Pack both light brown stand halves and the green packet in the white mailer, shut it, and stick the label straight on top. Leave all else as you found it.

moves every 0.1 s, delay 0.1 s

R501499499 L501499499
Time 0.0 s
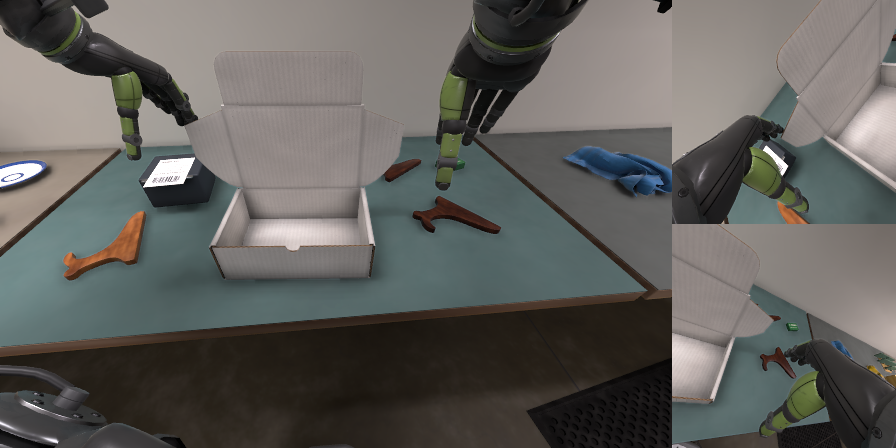C541 R533536326500600501532499595096t515488623i521606624m504606625r487607622l472604602e592506267 L433542351500600500468500405096t515512623i521394624m504394625r487393622l472396602e380524275

R501498499 L501497499
R501494499e499495500 L501494499e500496500
R501489499e499489501 L501489499e499490500
R501484500e500484501 L501484500e499485500
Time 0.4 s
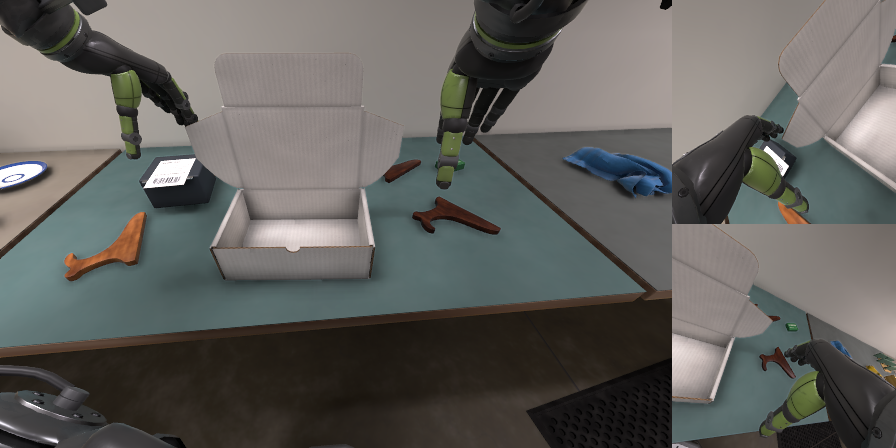C541 R533535325500600501532499595096t515488623i521606624m504606625r487607622l472604602e592506267 L433542351500600499468499405096t515512623i521394624m504394625r487393622l472396602e381524275

R501481500e499481501 L501480500e500482500
R501477499e498479500 L501476499e501479500
R500474499e498478499 L501473499e501477500
R500476499e498479500 L501476499e500479500
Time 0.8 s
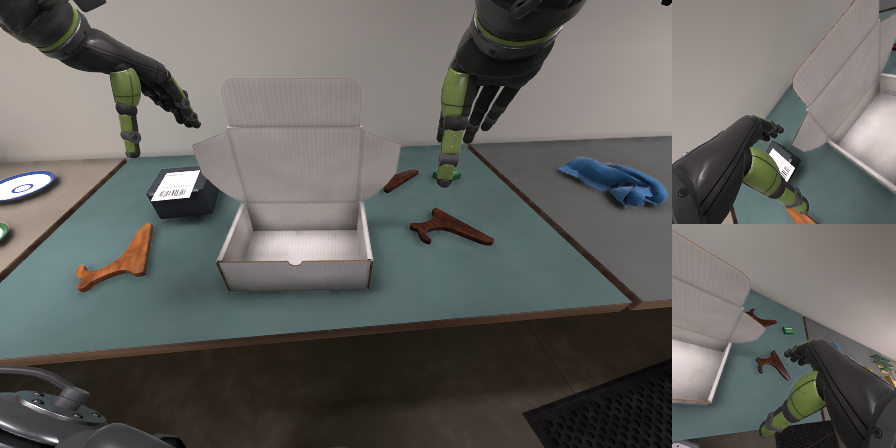C541 R533535326500600501532499595096t515488623i521606624m504606625r487607622l472604602e592507267 L434541351500600499468499405096t515512623i521394624m504394625r487393622l472396602e381524275

R501479499e499480500 L501479499e500481500
R501480499e500481500 L501480499e500481500
R501481499e500481501 L501480499e499482500
R501480499e500480501 L501479499e499481500
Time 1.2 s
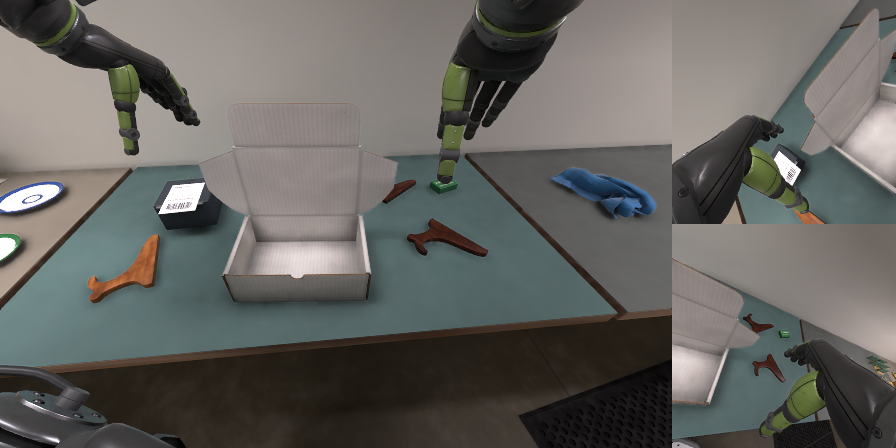C541 R533534326500600501532499595096t515488623i521606624m504606625r487607622l472604602e591506267 L434540351500600499468499405096t515512623i521394624m504394625r487393622l472396602e381523275

R501479499e500479500 L501478499e500480500
R501478499e499479500 L500478499e500480500
R501479498e499480500 L500479499e500481500
R501480498e499481500 L501480499e499482500
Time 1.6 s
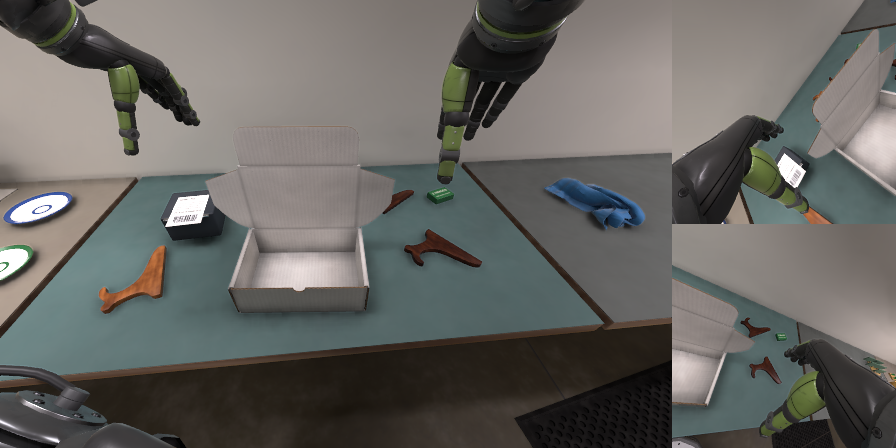C541 R533534326500600501532499595096t515488623i521606624m504606625r487607622l472604602e591506267 L433540351500600499468499405096t515512623i521394624m504394625r487393622l472396602e381523275

R501481499e500481501 L501481499e499482500
R501479499e499479501 L501478498e500480500
R501479499e499479500 L501478498e499481500
R501480498e499480500 L501480499e499481500
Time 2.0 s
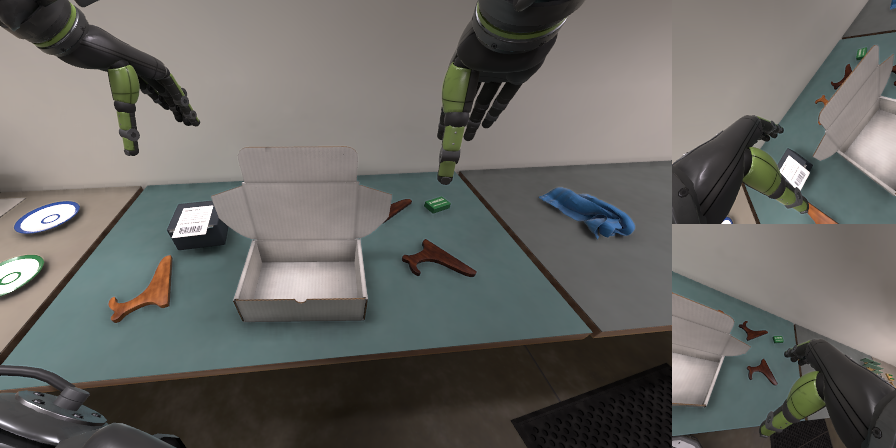C541 R533534326500600501532499595096t515488623i521606624m504606625r487607622l472604602e591506267 L433540351500600499468499405096t515512623i521394624m504394625r487393622l472396602e381523275

R500479498e499480501 L501479499e500481500
R500478498e499480501 L501477498e500480500
R501479499e499480501 L501479498e499481500
R501479499e500479500 L501479498e499481500
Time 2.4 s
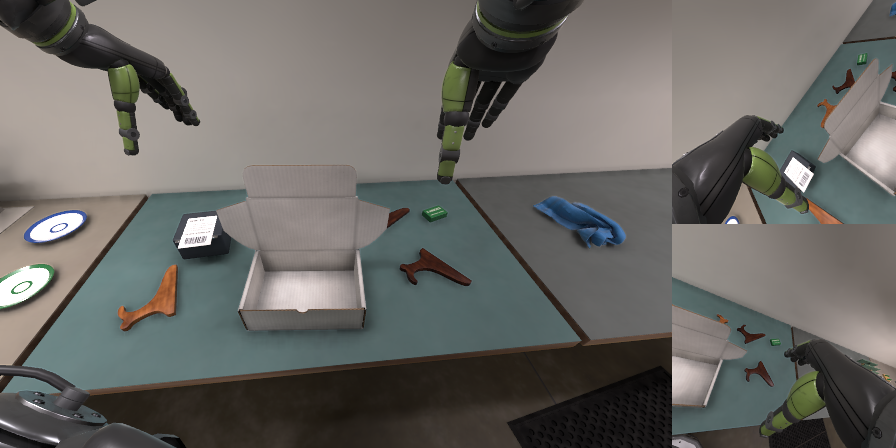C541 R533534325500600501532499595096t515488623i521606624m504606625r487607622l472604602e591506267 L433540351500600499468499405096t515512623i521394624m504394625r487393622l472396602e381523275

R501479498e500479500 L501479499e499480500
R501482498e500480501 L500481499e499482500
R501486498e501483501 L500485498e498486501
R501491498e500489501 L501490498e498492501
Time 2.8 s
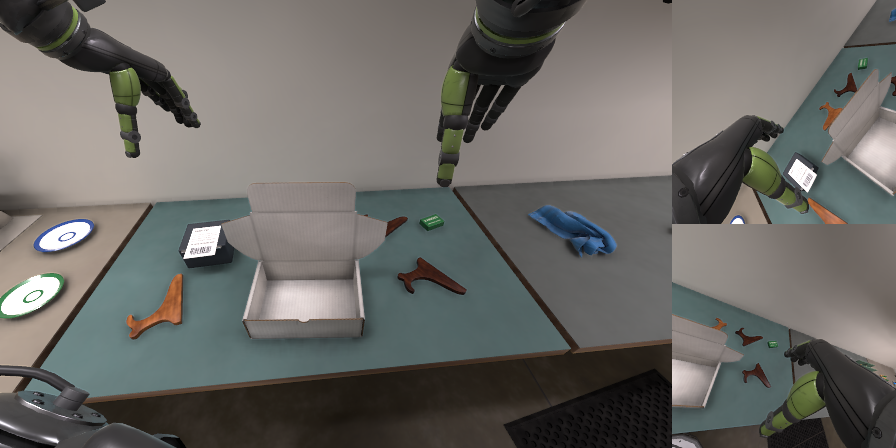C541 R533535325500600501532499595096t515488623i521606624m504606625r487607622l472604602e592506267 L433541351500600499468499405096t515512623i521394624m504394625r487393622l472396602e381524275

hold
hold
hold
hold
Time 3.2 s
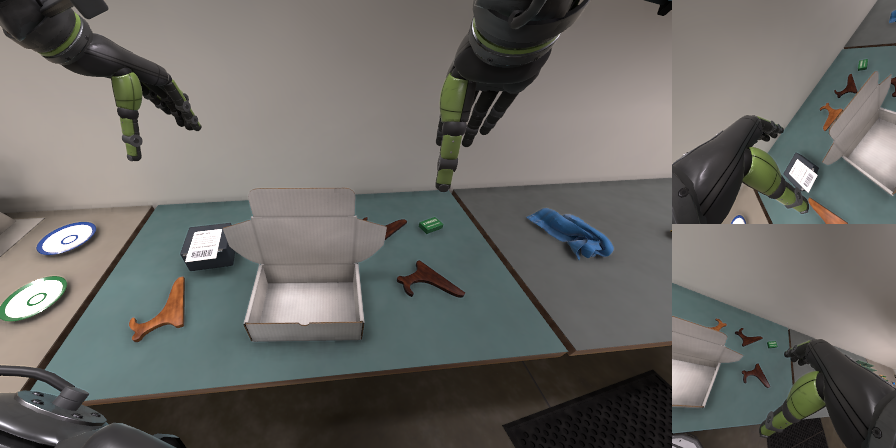C541 R533536325500600500532499595096t515488623i521606624m504606625r487607622l472604602e592506267 L433542351500600499468499405096t515512623i521394624m504394625r487393622l472396602e380524275

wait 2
Lr500502500
Li501500500m501500500r500520501l501508504
Li502500500m502500500r501551487l503537506
Li502500500r502561457l507561486
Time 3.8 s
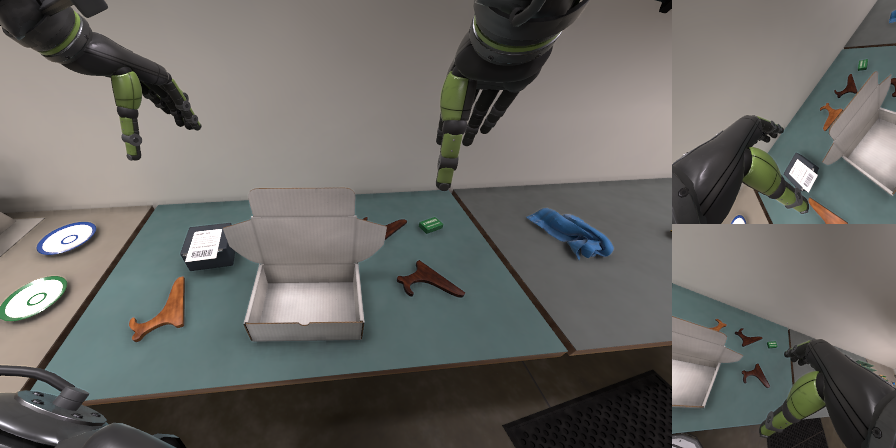C541 R533536325500600501532499595096t515488623i521606624m504606625r487607622l472604602e592506267 L433542351500600499468499405096t515512623i521394624m504394625r487400622l472398603e380524275

Lr502540448l506552460
Ll504524456
Lr501501488l500503472
Lr500500498l500500492
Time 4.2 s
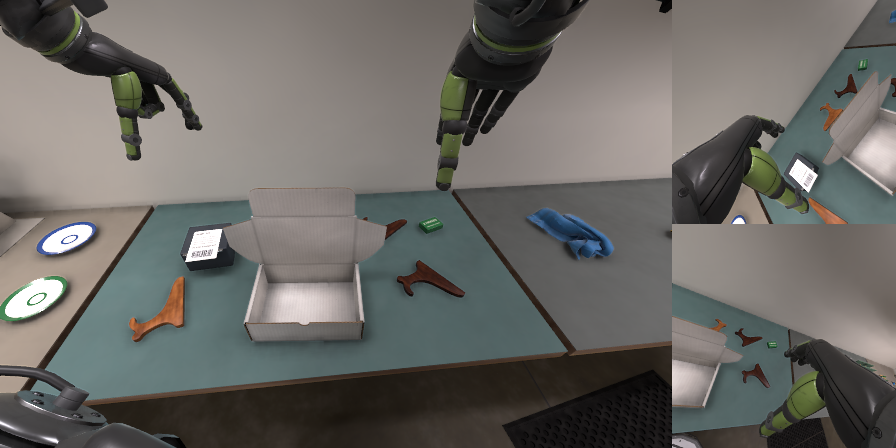C541 R533536325500600501532499595096t515488623i521606624m504606625r487607622l472604602e592506267 L433542351500600499468499405096t515512623i523394624m506394625r490460571l479462571e380524275

Lr500500498l501500498
Rr500499500 Ll501500498
Ri501500500m501500500r500480501l501492504 Lr500500498l500500498
Ri502500500m502500500r501448487l503463506 Lr500500498l500500499
Ri502500500r502438457l507439486
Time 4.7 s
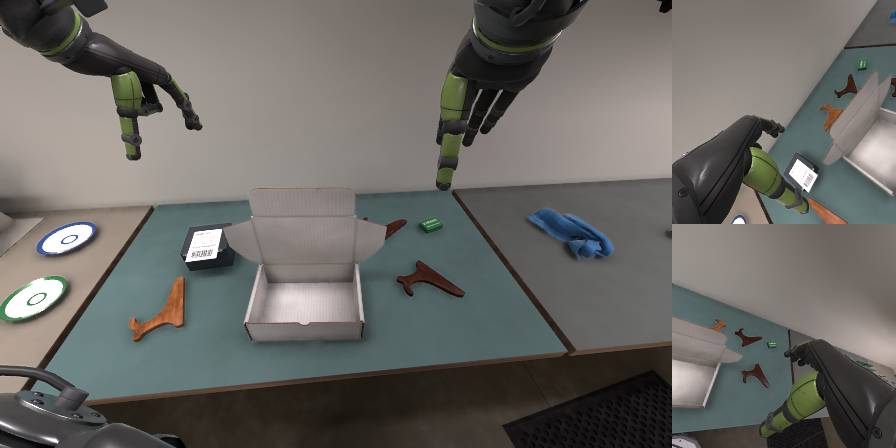C541 R533536325500600501532499595096t515488623i521606624m504606625r487600622l472602603e592506267 L433542351500600499468499405096t515512623i523394624m506394625r490460568l479462560e380524275

Rr502461448l506448460
Rr502488463l504476456
Rr501499488l500497472
Rr500500498l500500492
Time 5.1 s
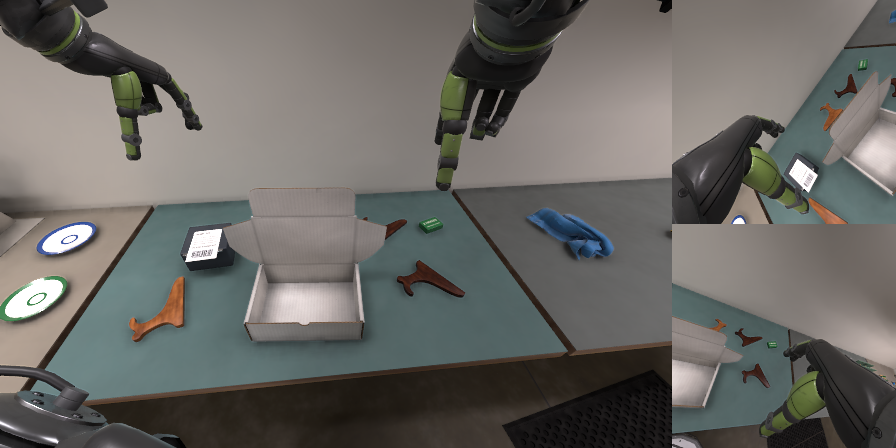C541 R533536325500600501532499595096t515488623i523606624m506606625r490540571l479538571e592506267 L433542351500600499468499405096t515512623i523394624m506394625r490460567l479462560e380524275

Rr500500498l501500498
R499499498500500501500r500501497l500500498
R495501498499500505500r500500498
R490504496498500509500r500500498e503504502
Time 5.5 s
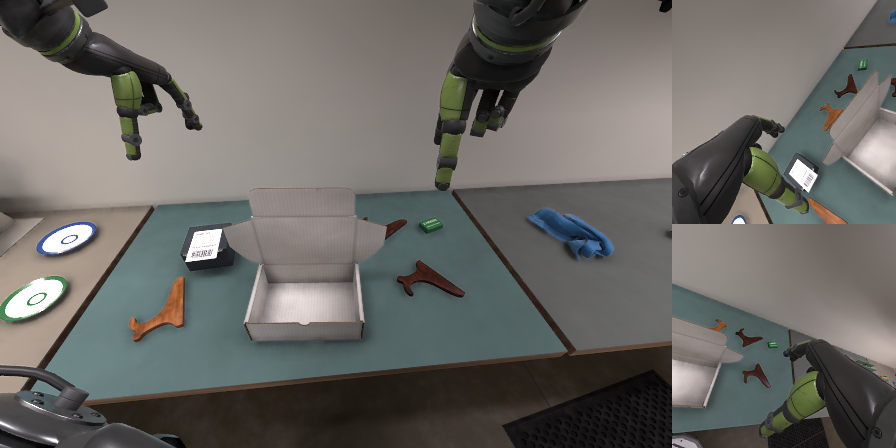C541 R533536325499600500532500595096t515488623i523606624m506606625r490540567l479539560e592506267 L433542351500600499468499405096t515512623i523394624m506394625r490460567l479462560e380524275

R486506494496500514500r500500499e505505501
R480507493495500519500e507508502
R475506491493500524500e508511503
R471504488490502528500e510512503
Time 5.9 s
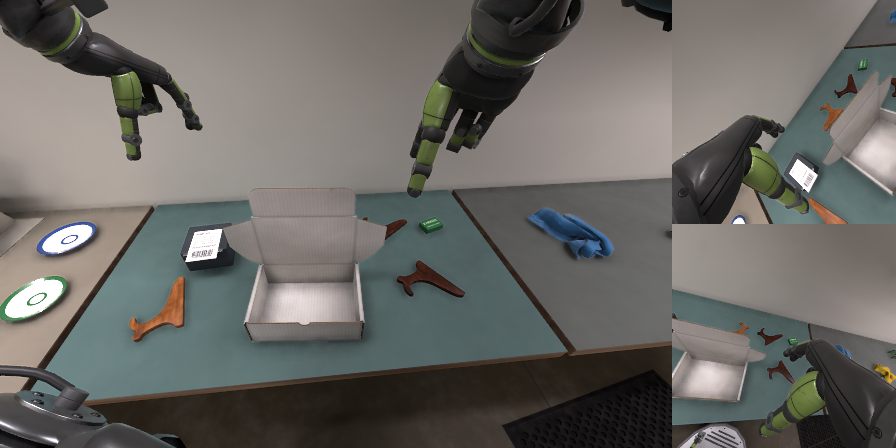C541 R524539323475597494530514594096t515488623i523606624m506606625r490540566l478539560e594508267 L433542351500600499468499405096t515512623i523394624m506394625r490460567l479462560e380524275

R468499485488504532500e511514503
R465492483485505536500e512517503
R466484482481507540500e513519503
R469475482476509543500e515521502
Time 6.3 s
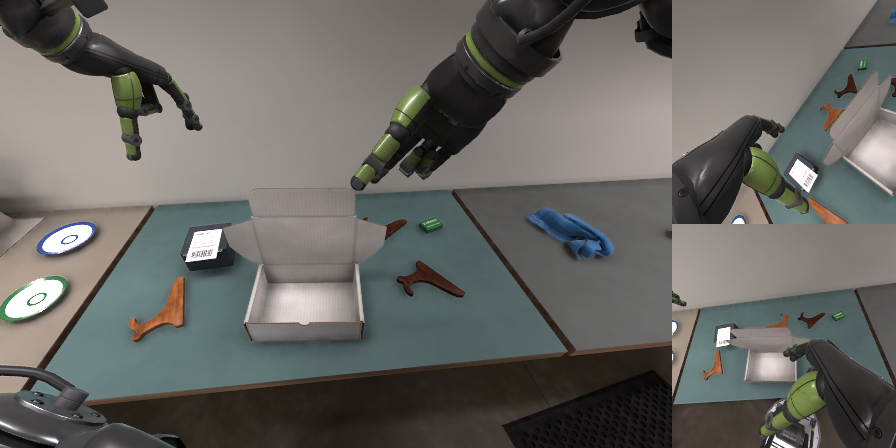C541 R507537316431569479520546586096t515488623i523606624m506606625r490540566l478539560e599514269 L433542351500600499468499405096t515512623i523394624m506394625r490460567l479462560e380524275

R475465485472511545500e515522501
R484457491467513546500e515524500
R494450498462514548500e516526499
R506447506458514548500e516526497
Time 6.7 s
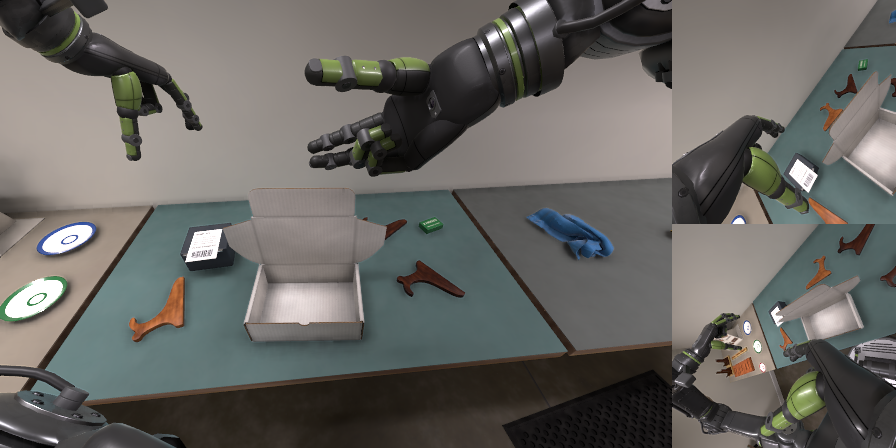C541 R496518311402498479487583554096t515488623i523606624m506606625r490540566l478539560e606524269 L433542351500600499468499405096t515512623i523394624m506394625r490460567l479462560e380524275

R520449515455514548500e516526495
R534455524452513548500e516528494
R545465532449512548500e515528493
R554478538448511548500e514526491
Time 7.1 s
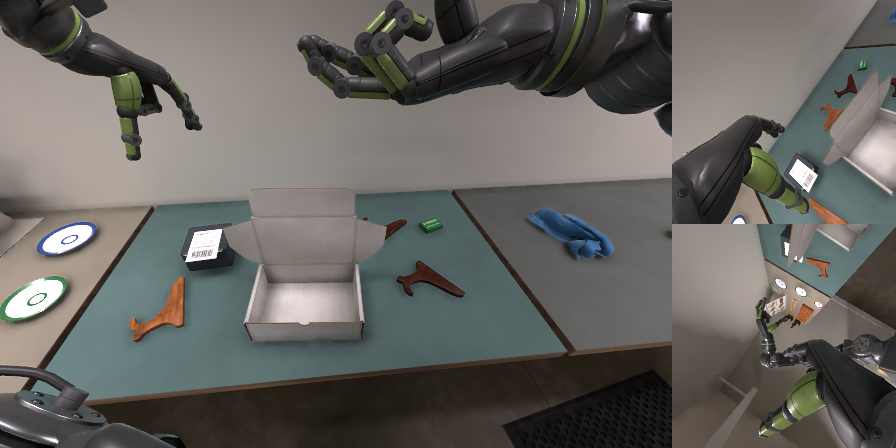C541 R507495321430433525432573503096t515488623i523606624m506606625r490540566l478539560e613535266 L433542351500600499468499405096t515512623i523394624m506394625r490460567l479462560e380524275

R560494541448510547500
R562511542448509546500
R561527538449509545500
R558541532450509544500
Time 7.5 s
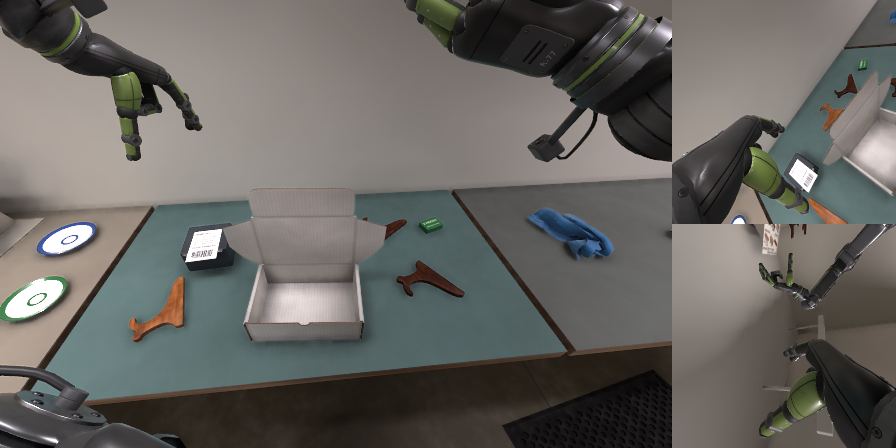C541 R535496343484449585402501482096t515488623i523606624m506606625r490540566l478539560e619545261 L433542351500600499468499405096t515512623i523394624m506394625r490460567l479462560e380524275

R553551523452510542500
R546558515455510539500
R539562506458510536500
R532561497460511533500e507516486
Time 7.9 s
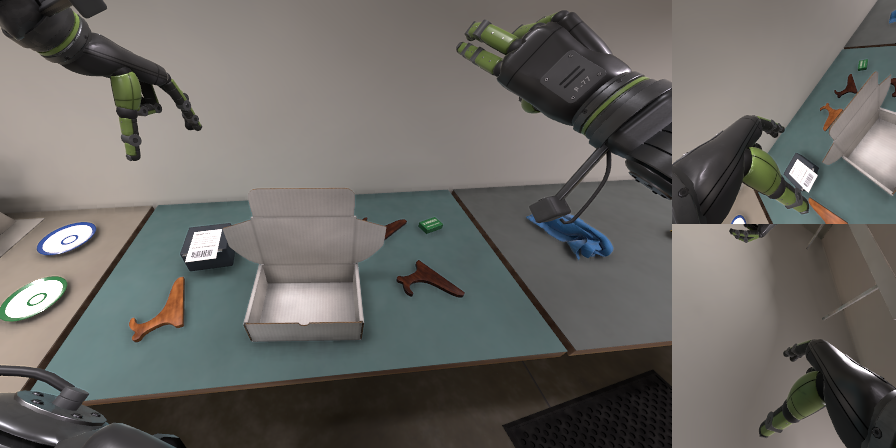C541 R557522353509518598421442518096t515488623i523606624m506606625r490540566l478539560e623554255 L433542351500600499468499405096t515512623i523394624m506394625r490460567l479462560e380524275

R525559490463511529500e506514487
R519555486467510525500e505511488
R515549482470510521500e504509490
R511540480474509518500e503506491
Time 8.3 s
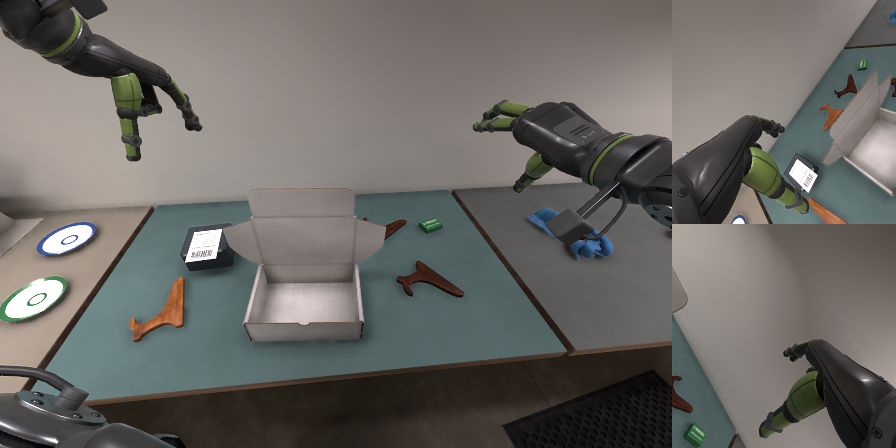C541 R567550349503569572455436563096t515488623i523606624m506606625r490540566l478539560e626561249 L433542351500600499468499405096t515512623i523394624m506394625r490460567l479462560e380524275

R508533480478508515500e503505491
R505527482482506511500e501504495
R504521485486505508500
R503513489490504506500
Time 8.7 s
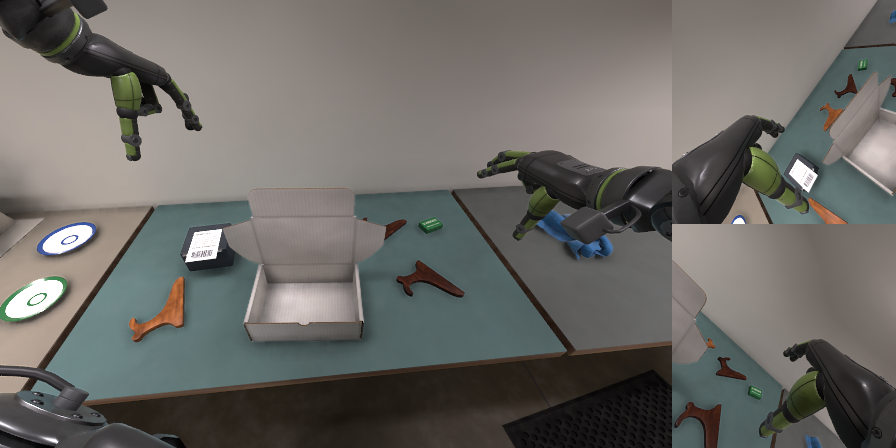C541 R570565340493588547475453584096t515488623i523606624m506606625r490540566l478539560e627563245 L433542351500600499468499405096t515512623i523394624m506394625r490460567l479462560e380524275

R501505494495502503500
hold
hold
hold
R501499499500500500500
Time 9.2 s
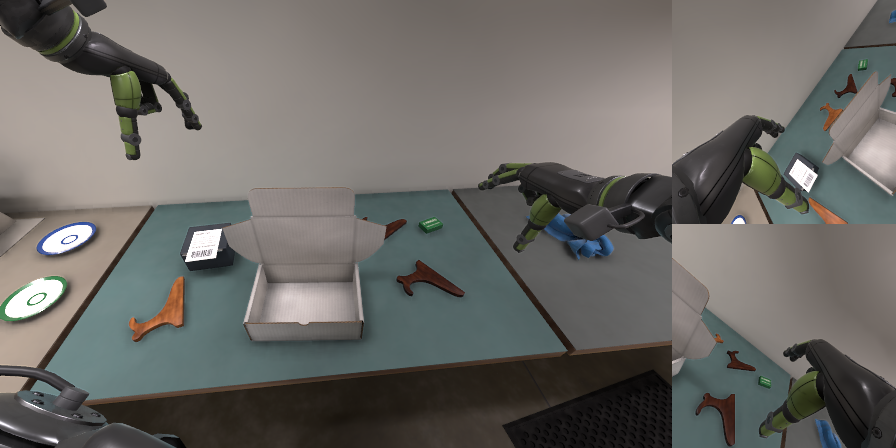C541 R570568338490591541479458588096t515488623i523606624m506606625r490540566l478539560e628564244 L433542351500600499468499405096t515512623i523394624m506394625r490460567l479462560e380524275

R501499498
B501499503
B503496512
B507491524
B511487536
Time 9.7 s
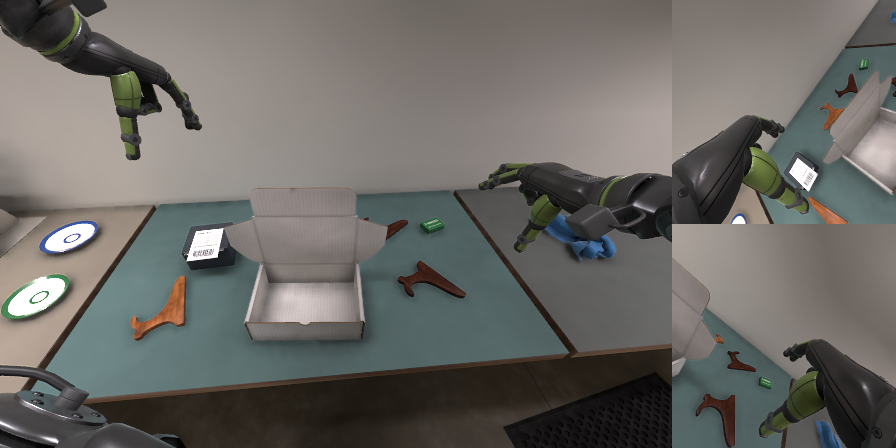C541 R571568338490591541479458588096t515488623i523606624m506606625r490540566l478539560e628564244 L433542351500600499468499405096t515512623i523394624m506394625r490460567l479462560e381524275

B514484546
B516481555
B519478563
B521476569
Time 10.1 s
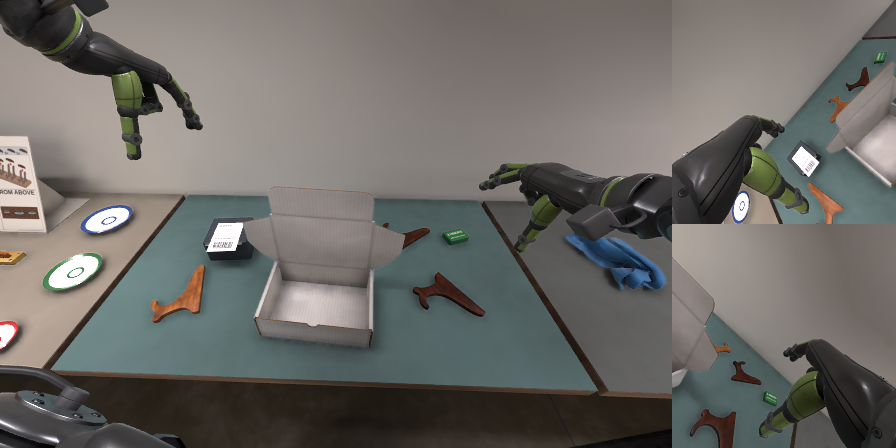C541 R571568338490591541479458588096t515488623i523606624m506606625r490540566l478539560e628564244 L434542351500600499468499405096t515512623i523394624m506394625r490460567l479462560e380523275

B522475573
B522474575
B523474576
B523474575
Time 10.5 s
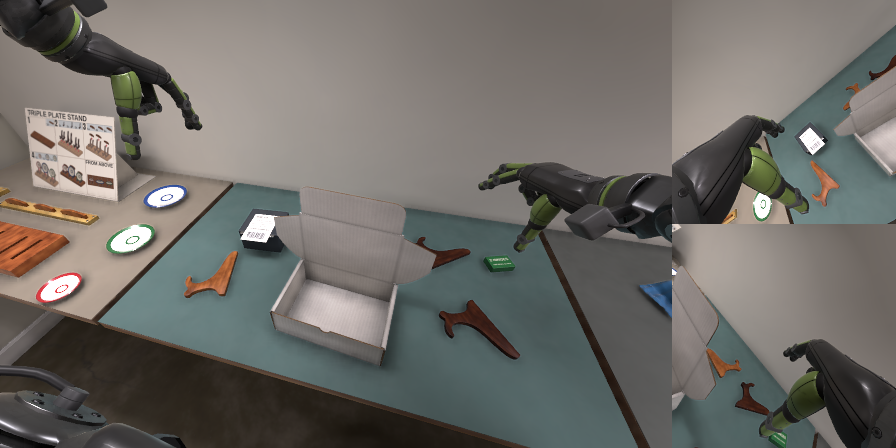C541 R571568338490591541479458588096t515488623i523606624m506606625r490540566l478539560e628564244 L433542351500600499468499405096t515512623i523394624m506394625r490460567l479462560e380524275

B522476571
B519478565
B517480558
B515482550
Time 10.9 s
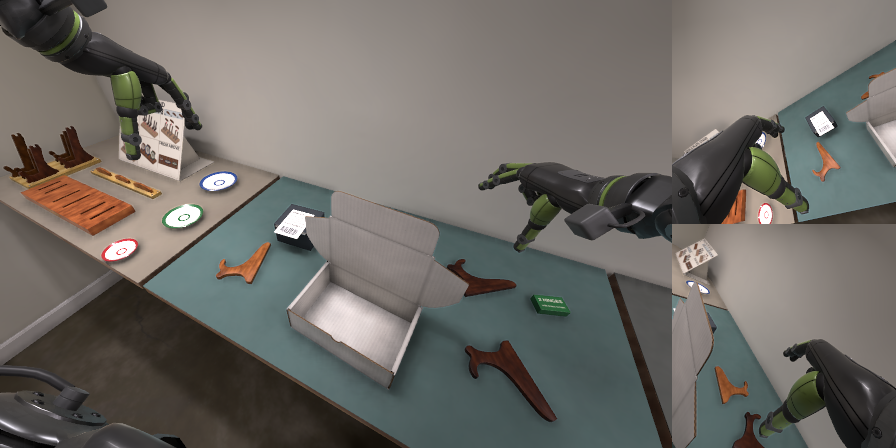C541 R570568338490591541479458588096t515488623i523606624m506606625r490540566l478539560e627563244 L433542351500600499468499405096t515512623i523394624m506394625r490460567l479462560e379524275

B512486541
B508490530
B505494518
hold
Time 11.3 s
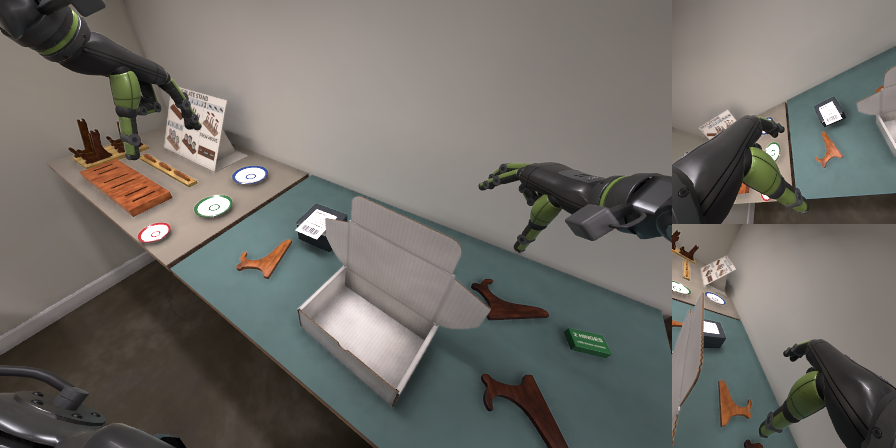C541 R570568338490591541479458588096t515488623i523606624m506606625r490540566l478539560e627563244 L433542351500600499468499405096t515512623i523394624m506394625r490460567l479462560e379524275

hold
B500500500
L499500499
L498502501500499500500
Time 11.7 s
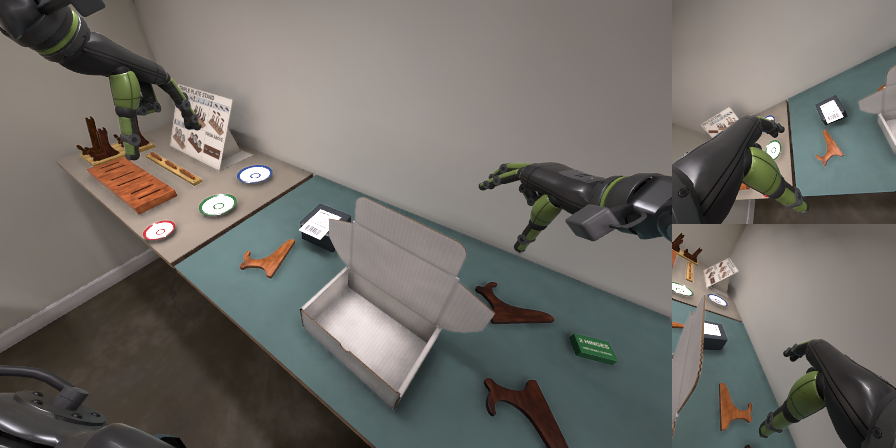C541 R570568338490591541479458588096t515488623i523606624m506606625r490540566l478539560e628563244 L433542351500600499468500405096t515512623i523394624m506394625r490460567l479462560e380524275

L493507504500498500500
L487512506501497500500
L481518509501495499500e493526506
L479524511500494499500e493532509
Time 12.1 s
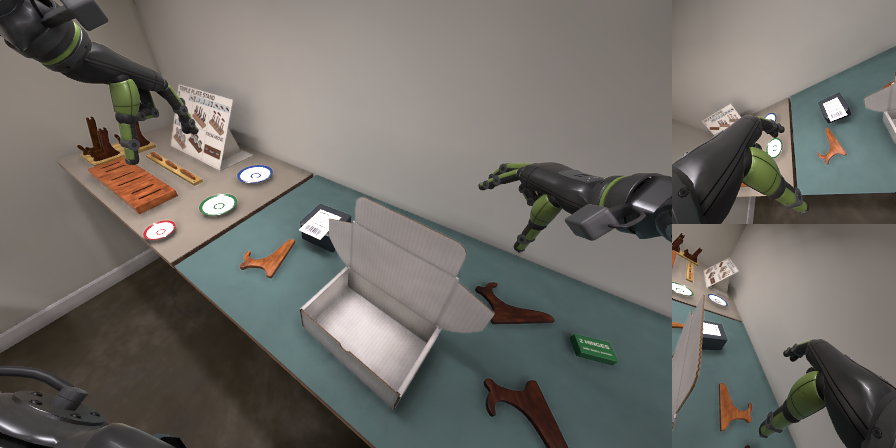C541 R570568338490591541479458588096t515488623i523606624m506606625r490540566l478539560e627563244 L430545353500600500471500404096t515512623i523394624m506394625r490460567l479462560e378528275

L478531513500494499500
L480536514500493500500
L484541515499493500500
L489544515499493500500
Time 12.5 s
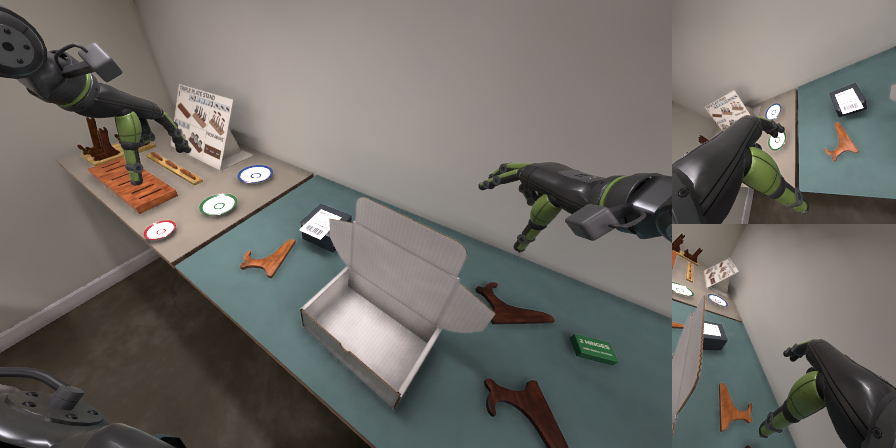C541 R571568338490591541479458588096t515488623i523606624m506606625r490540566l478539560e628563244 L420559359502600500480500402096t515512623i523394624m506394625r490460567l479462560e376545279

L495546515500493501500e507550515
L502547514500494501500e512552516
L509546514499495501500e517550517
L515543513499496501500e521546517
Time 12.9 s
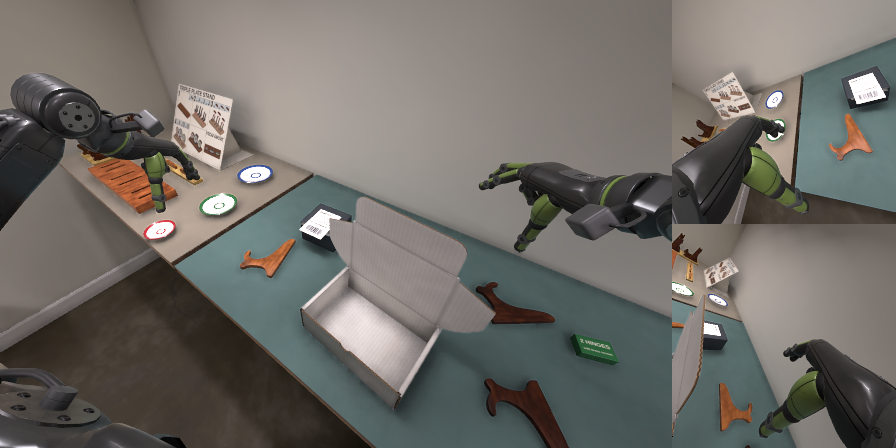C541 R571568338490591541479458588096t515488623i523606624m506606625r490540566l478539560e628563244 L418579366502600499490499400096t515512623i523394624m506394625r490460567l479462560e379566285

L522538512500497501500e525543517
L526533510500497501500e527539516
L528528509500498501500e528534515
L528522507501499501500e527529513
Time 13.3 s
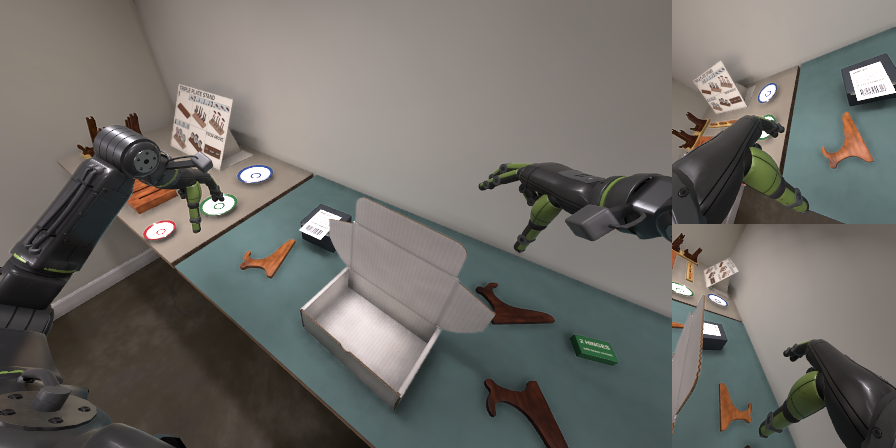C541 R570568338490591541479458588096t515488623i523606624m506606625r490540566l478539560e628563244 L426597372501600498496498400096t515512623i523394624m506394625r490460567l479462560e389586293

L526516505501499501500e525523511
L523512503501499501500e522518509
L518508502e517513506
L512505501501500500500e511508504
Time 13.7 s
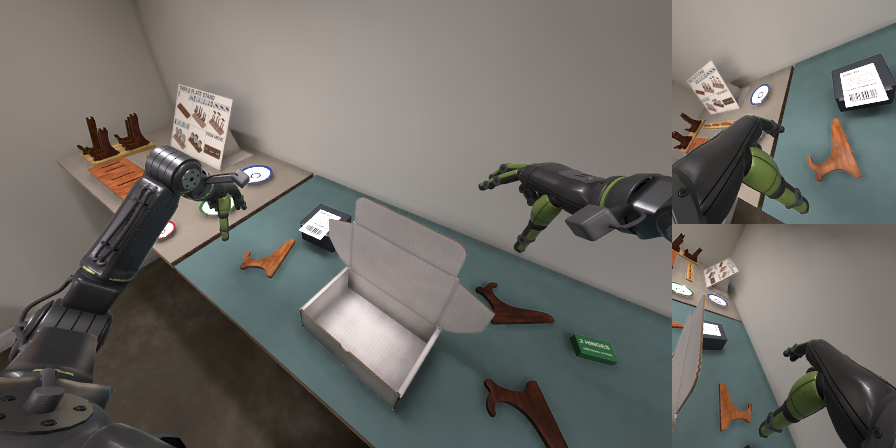C541 R570568338490591541479458588096t515488623i523606624m506606625r490540566l478539560e628563244 L437606375500600499498499400096t515512623i523394624m506394625r490460567l479462560e400596297

L506501500e505504502
hold
hold
hold
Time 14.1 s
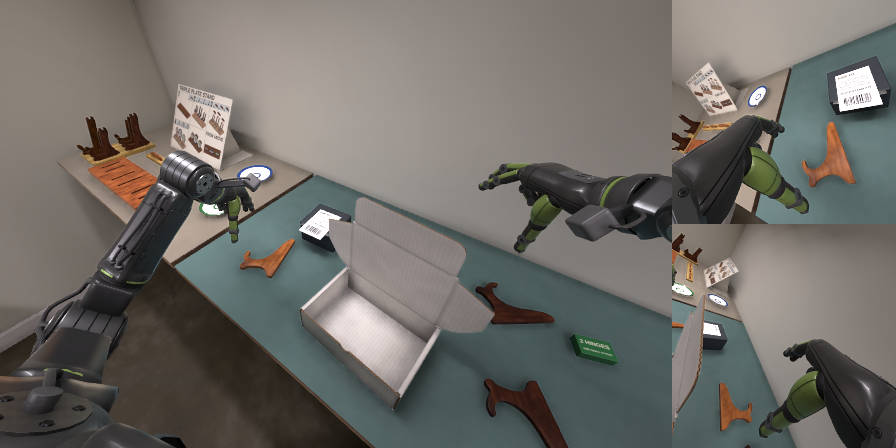C541 R570568338490591541479458588096t515488623i523606624m506606625r490540566l478539560e628563244 L441607376500600500498500400096t515512623i523394624m506394625r490460567l479462560e402599298

hold
hold
L500498498
hold
L500498498
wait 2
Rt500504501i500494501m500495500 L500510499t500496501i500506501m500505500
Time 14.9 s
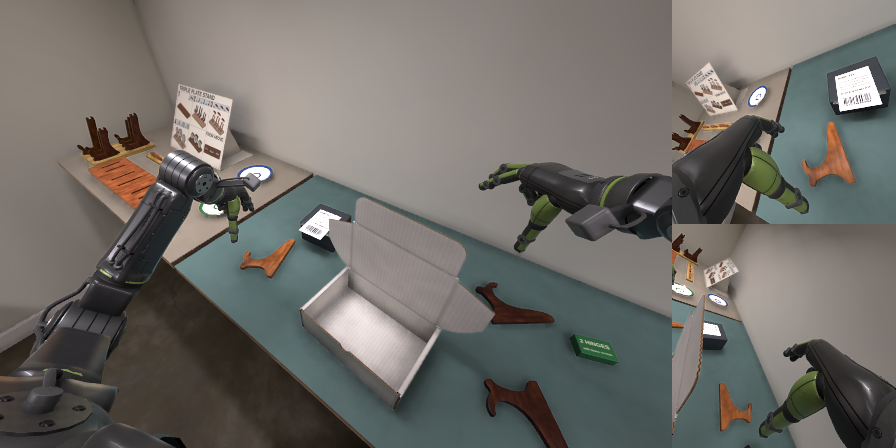C541 R570568338490591541479458588096t515488623i523606624m506606625r490540566l478539560e628563244 L440607376500600500498500400096t515512623i523394624m506394625r490460567l479462560e402598298

Rt500512501i500485501m500488500 L500523499t500488501i500515501m500512500
Rt500512501i500486501m500488500 L500535499t500488501i500514501m500512500
Rt500513500i501489500m500488500 L500541499t500487500i501511500m500512500
Rt500512500i501489500m500488500 L500537498t500488500i501511500m500512500
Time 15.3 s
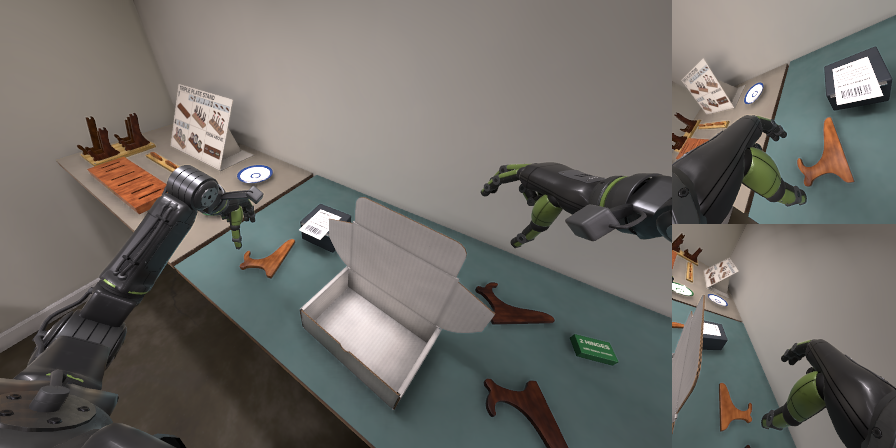C541 R570568338490591541479458588081t515498624i523592626m506596625r490540566l478539560e627563244 L441616376500600500497500400080t515502624i523408626m506404625r490460567l479462560e402602295

Rt500513500i500489500m500488500 L500526498t500487500i500511500m500512500
Rt500502500i500501500m501500500 L500513499501499501500t500487500i500511500m500512500
Rt500512499i499496499m500495499r500500499l501501499 Lt500496500i500501500m500502500l500499499
Rt500503500i500497500m500495500r499500500l501501500 L500499499500500500500t501483497i499508498m500508498r500499498l500499498
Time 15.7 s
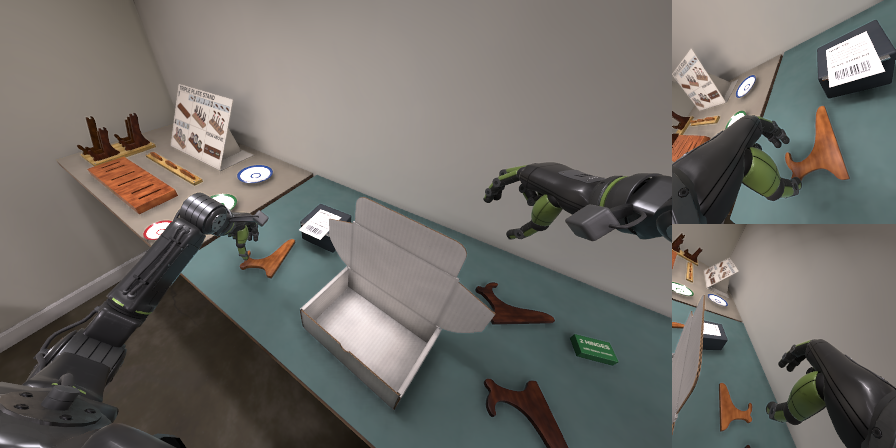C541 R570568338490591541479458588056t515511624i524581626m506584625r490540566l478539560e628563244 L441629376500600500498500400051t515486624i524422626m506420625r490460567l479462560e403606290

Rt500503500i500496500m500495500r500500501 Lt500497500i500502500m501504500r500499500l500499500
Rt500507500i500496500m500497500r500500499 L500498499t500494499i500505499m500505499r500500499
Rt500499500i500499500m500499500r501500500 Lt499505501i500499501m500500501r500500501l500500501
Rt500498500
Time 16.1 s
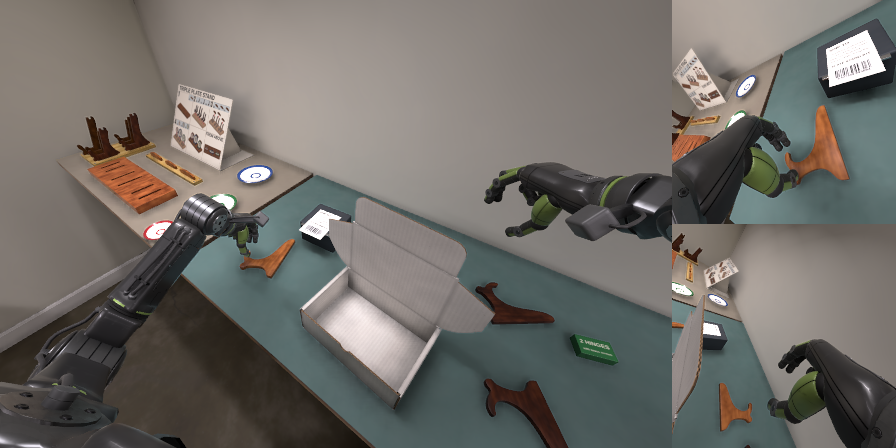C541 R570568338490591541479458588047t515517624i524578625m506579625r490540566l479539560e628563244 L440629376500600500498500400037t515478624i524426625m506425625r490459566l478460559e403606290

R500498498
R500498497i500501500r499500500
hold
hold
